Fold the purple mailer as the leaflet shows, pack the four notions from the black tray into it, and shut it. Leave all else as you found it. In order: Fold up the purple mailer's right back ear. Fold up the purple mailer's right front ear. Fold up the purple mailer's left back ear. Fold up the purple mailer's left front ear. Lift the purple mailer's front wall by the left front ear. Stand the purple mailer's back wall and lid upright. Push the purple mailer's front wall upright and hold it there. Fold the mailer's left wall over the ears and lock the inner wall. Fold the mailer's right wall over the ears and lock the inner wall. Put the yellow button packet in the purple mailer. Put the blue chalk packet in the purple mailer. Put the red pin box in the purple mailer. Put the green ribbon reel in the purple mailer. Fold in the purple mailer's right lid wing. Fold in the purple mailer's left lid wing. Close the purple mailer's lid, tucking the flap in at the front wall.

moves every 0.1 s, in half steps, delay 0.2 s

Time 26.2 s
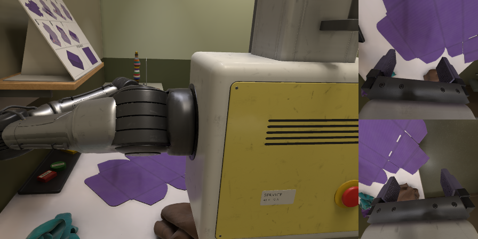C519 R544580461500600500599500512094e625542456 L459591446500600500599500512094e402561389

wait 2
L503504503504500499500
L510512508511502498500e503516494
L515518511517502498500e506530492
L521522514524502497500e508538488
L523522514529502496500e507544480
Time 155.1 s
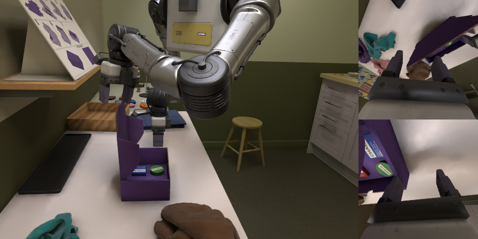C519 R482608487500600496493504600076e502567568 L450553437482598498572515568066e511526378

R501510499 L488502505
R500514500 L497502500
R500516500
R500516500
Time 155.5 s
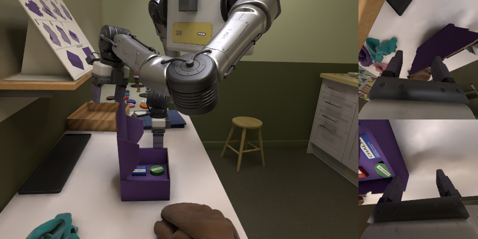C519 R482609486500600495493505600076e502567568 L446553438481598498572515568066e508526380

hold
hold
L502498496
L503496492
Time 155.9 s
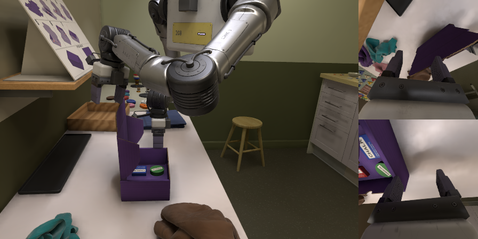C519 R482610486500600494493506600076e502566568 L446554439481598498572515568066e508526380

L506502492
L510508496
L513510499499500501500
L514508501498500504500
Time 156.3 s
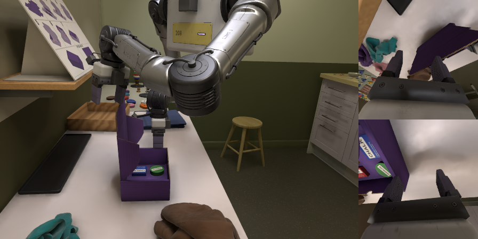C519 R482610486500600493493507600076e502566569 L447554438481598498572515568066e510527379

L517504501498504510500
L521504502498508513500
L524508505495514513500
L525512507492520512500
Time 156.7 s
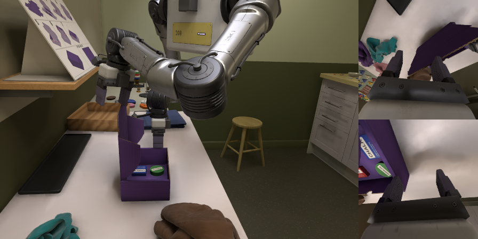C519 R482610486500600494493506600076e502566569 L451555438475597498573520566066e513528378

L524516508490524509500
L521522508488526505500
L514528509489530499500
L510532508487530498500
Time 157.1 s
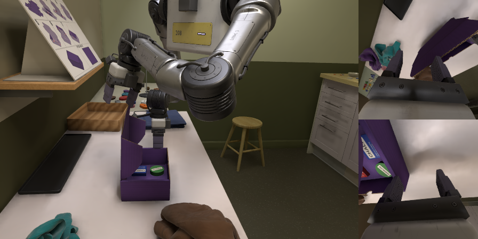C519 R482610486500600494493506600076e502566569 L455555440469595498581528552065e516527375

L504526504492518500500
hold
L499506499499502501500
hold
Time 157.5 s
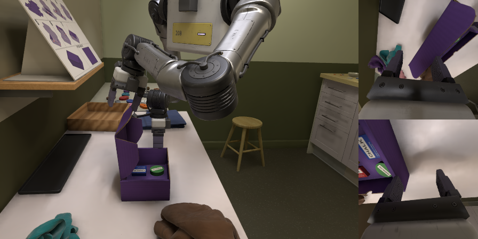C519 R482610486500600493493507600076e502566569 L457558441470595498588529539066e516527375

hold
L507518505494516497500
L512532510489530491500
L516546512491536484500
